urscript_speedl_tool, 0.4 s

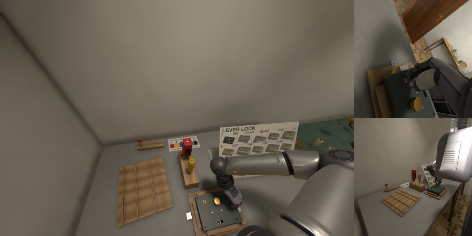R 234 617 141, 0 100 0, 65 0 -76, 3, tips 13 32 104, 20 47 105, 5 46 104, -8 35 51. Base. Camera 1512, 0 68 73, 100 0 0

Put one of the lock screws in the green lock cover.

speedl(in_tool([-0.001, 0.002, 0.009, 0.00, 0.00, 0.00]), a=5)
rq_move(254)
set_thumb([0.000, 0.000, 0.000])
set_index([0.000, 0.000, 0.000])
set_middle([0.000, 0.000, 0.000])
set_ring([0.000, 0.000, 0.000])
set_base([0.000, 0.000, 0.000])
